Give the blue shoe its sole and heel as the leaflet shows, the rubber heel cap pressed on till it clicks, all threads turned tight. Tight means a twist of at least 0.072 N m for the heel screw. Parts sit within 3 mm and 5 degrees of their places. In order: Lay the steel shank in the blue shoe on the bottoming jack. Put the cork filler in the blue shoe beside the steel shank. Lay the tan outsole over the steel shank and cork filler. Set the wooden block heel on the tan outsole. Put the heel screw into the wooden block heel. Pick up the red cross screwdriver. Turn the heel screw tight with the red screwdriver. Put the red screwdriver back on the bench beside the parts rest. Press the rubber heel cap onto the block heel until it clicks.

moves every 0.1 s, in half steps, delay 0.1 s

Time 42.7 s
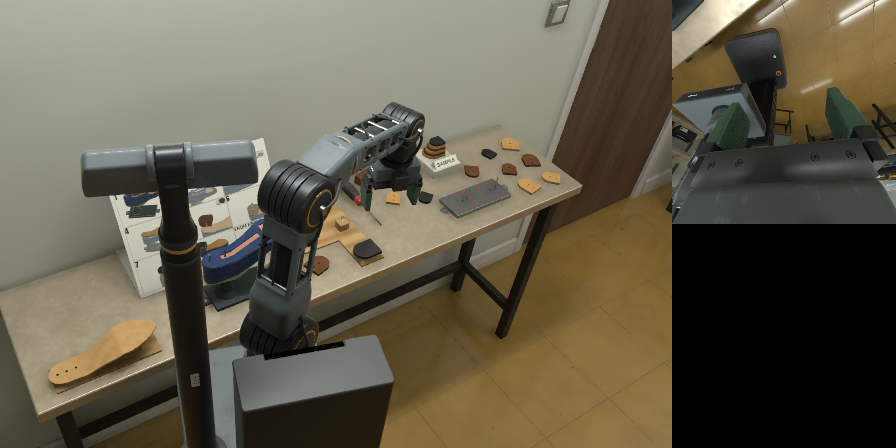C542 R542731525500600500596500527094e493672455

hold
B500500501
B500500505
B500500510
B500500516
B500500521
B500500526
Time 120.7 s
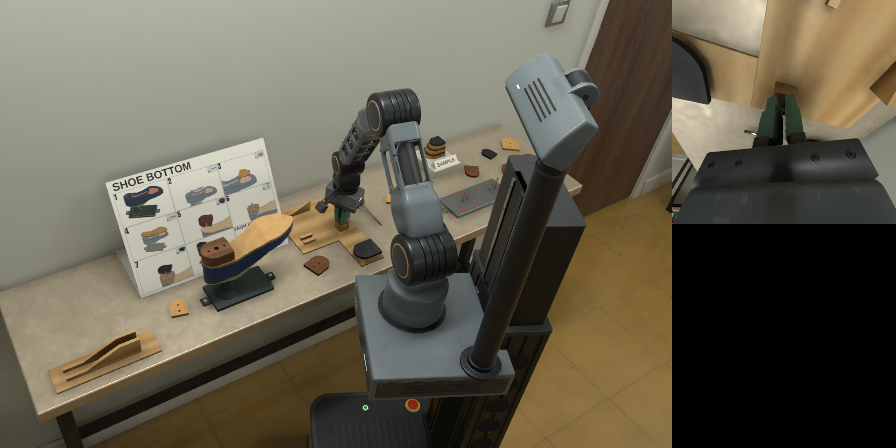C542 R523815604500600500413500549008e541695558

R500462500
R498448496
R487422480500492500500
R472400461500484500500
R457396442500480500500
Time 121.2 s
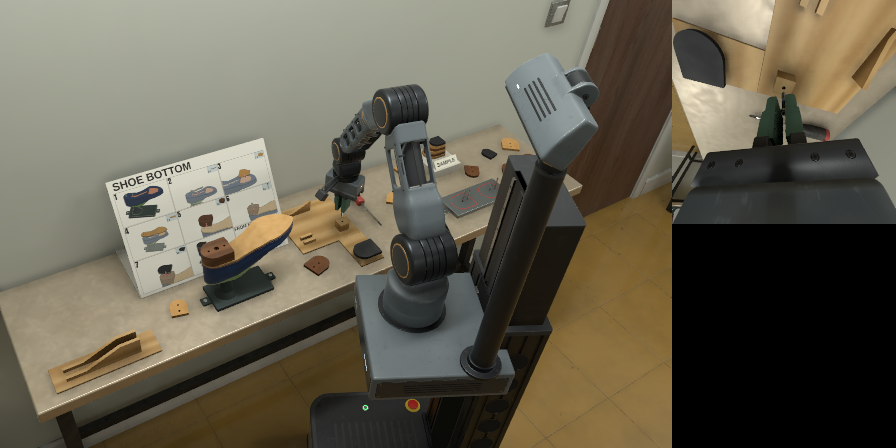C542 R521798600500600501410500544008e544685546

R446404429498478499500
R437414421498474499500
R429420418497470500500
R425426417497468500500
R421434416499466502500
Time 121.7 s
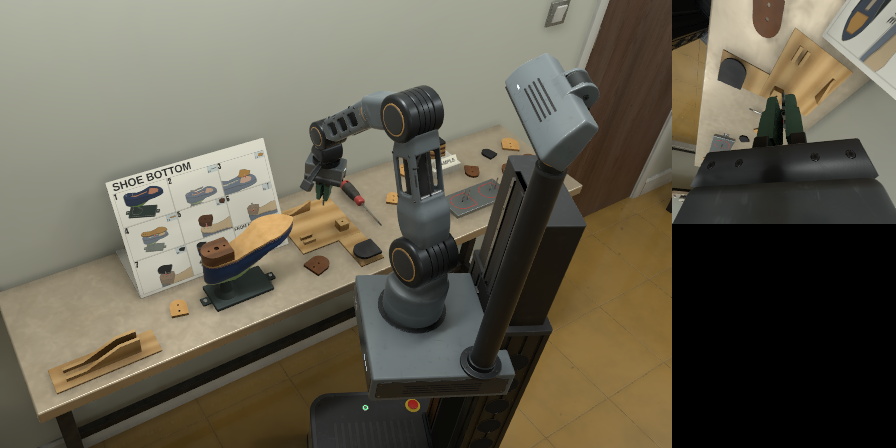C542 R506777583500600500403500524008e546677529

R415442414499464502500
R410448413497462500500
R406456415498462499500
R401464416500462500500
R398472416499464502500
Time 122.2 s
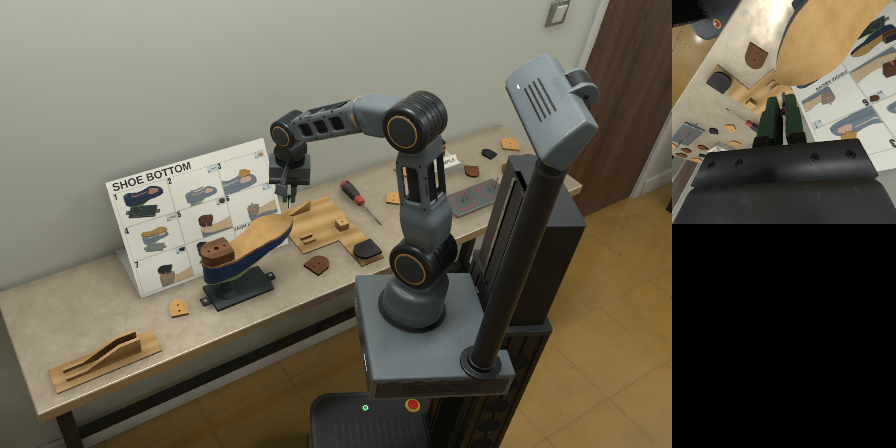C542 R481762559501600501401501489008e545674517

R395482417497466500500
R391494419497470500500
R388506422499474502500
R392524430499478502500
R401540439499480502500
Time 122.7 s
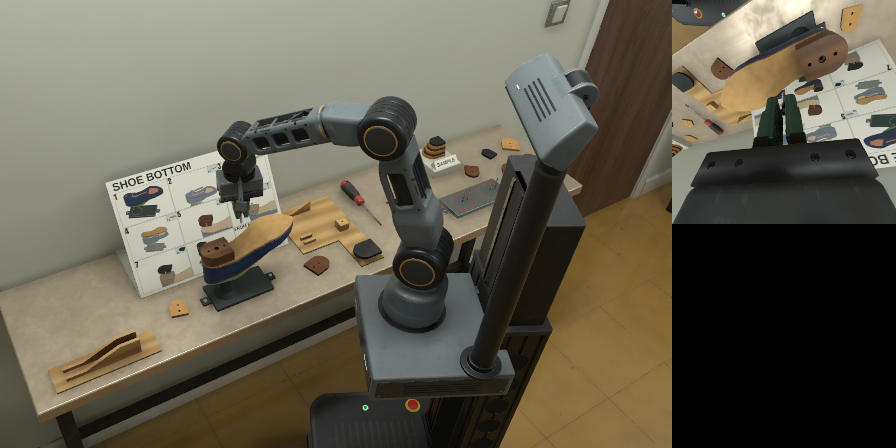C542 R454762539501600500407501464008e529679516

R429550458500484500500
R461550478
R485532493500496503500
hold
R498502499
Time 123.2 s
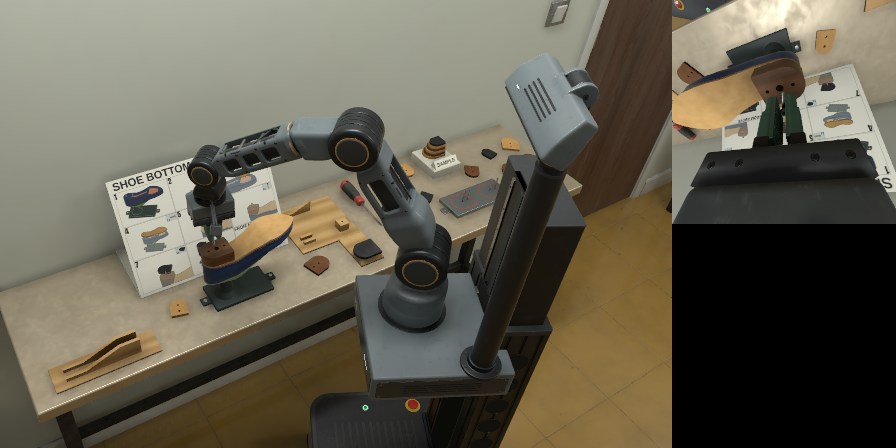C542 R444771533500600500410500457008e520685515

hold
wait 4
R502502501
R503504502498500499500
R505506504
R505508504
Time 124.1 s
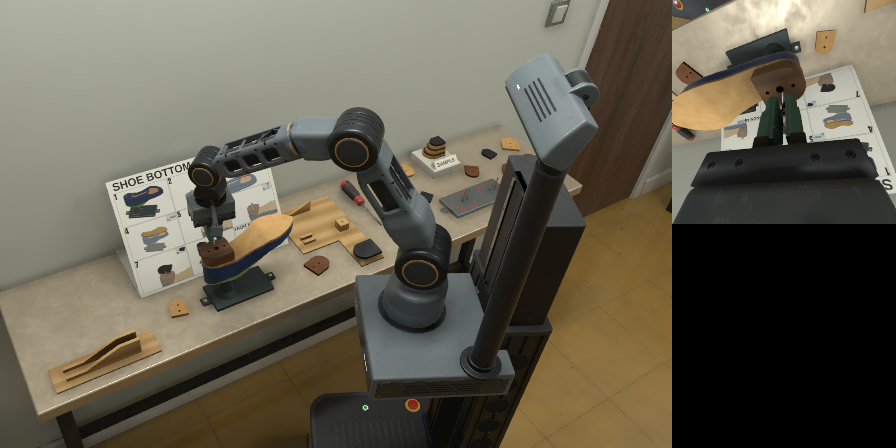C542 R445772533501600500410500457008e519685516

R505508504
R503506502
R503506502
R502510501
R500512500
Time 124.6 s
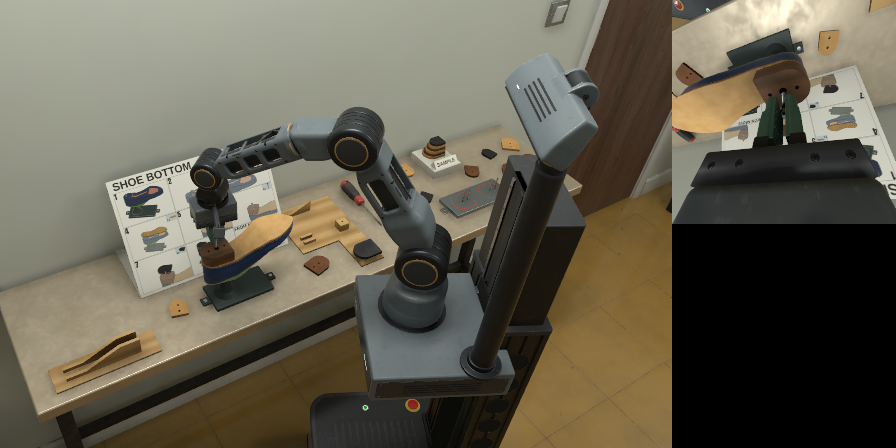C542 R445773534500600500410500457008e519685516

R500512500
R500510500
R500510500
R500512500
R500512500
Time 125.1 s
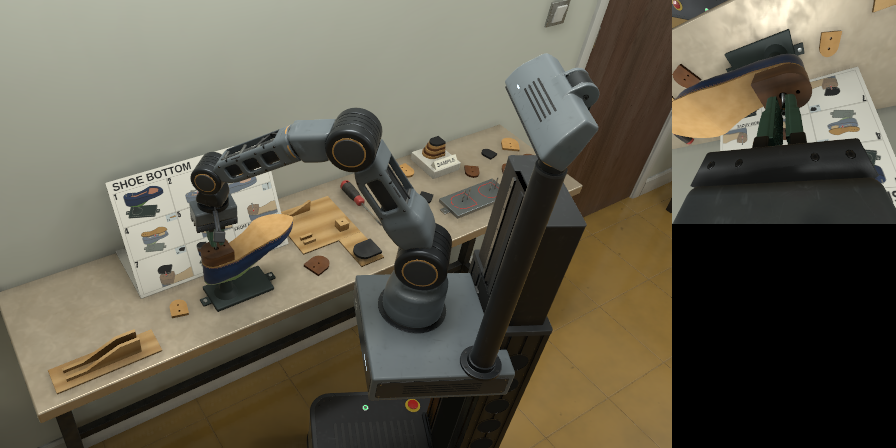C542 R445776534501600500410500457008e518685516

R500512500
R500510500
R500510500
R500510500
R500512500
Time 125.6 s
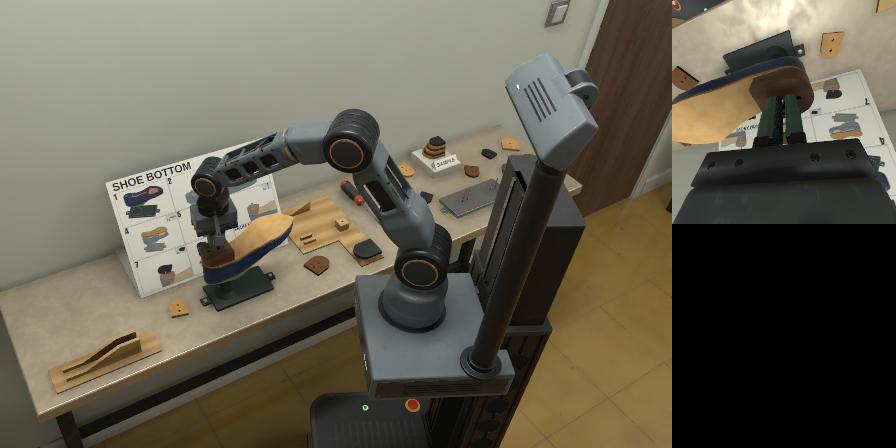C542 R446779534501600500410500457008e517686517

R500512500
R500510500
R500510500
R500512500
R500512500
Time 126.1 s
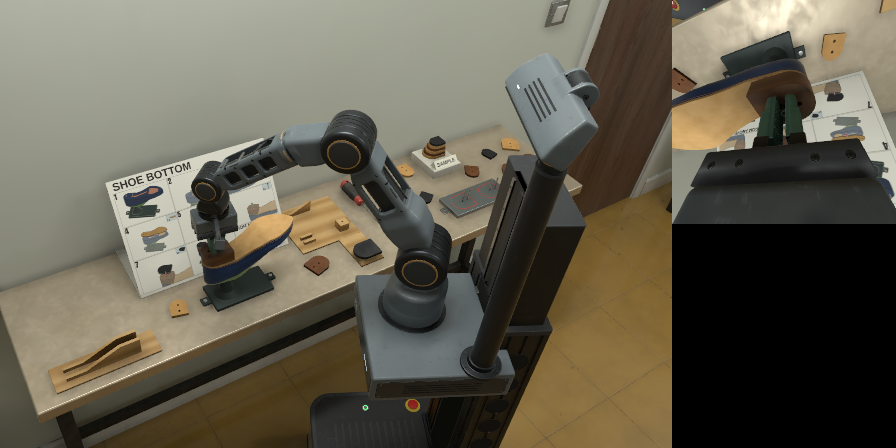C542 R445782534501600500410500457008e516687517

R500500500
hold
hold
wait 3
R500500500500500500513
hold
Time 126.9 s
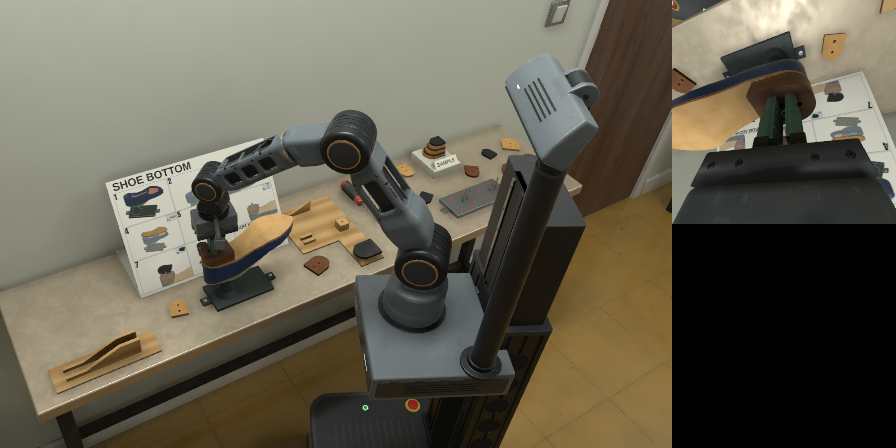C542 R446782534501600500410500457008e516687517

hold
hold
hold
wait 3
R500488500498500499529
R502474504500502500500
